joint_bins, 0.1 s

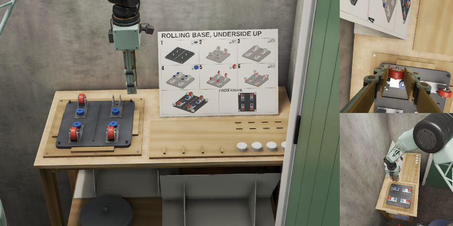R joints 32 42 103 -1 35 59, 687 -417 130, 0 -2 -100, -100 0 0, 37. Torso joints 145. Base. Camera -916 -568 1145, 81 1 -58, 0 -100 -2

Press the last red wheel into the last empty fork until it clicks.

125 130 127 128 127 131 42 128 128 128 128
